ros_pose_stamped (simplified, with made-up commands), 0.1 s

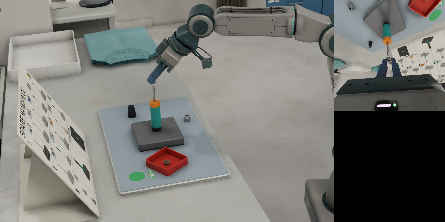R 634 -64 209, 62 -15 -77, 24 97 0, 14. Base. Camera 529 1363 852, 4 -88 -47, -100 -2 -5
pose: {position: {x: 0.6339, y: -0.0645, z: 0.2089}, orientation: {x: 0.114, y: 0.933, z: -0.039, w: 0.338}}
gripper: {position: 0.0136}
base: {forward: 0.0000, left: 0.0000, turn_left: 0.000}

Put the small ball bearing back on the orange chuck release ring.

pose: {position: {x: 0.6336, y: -0.0653, z: 0.2052}, orientation: {x: 0.114, y: 0.934, z: -0.038, w: 0.337}}
gripper: {position: 0.0003}
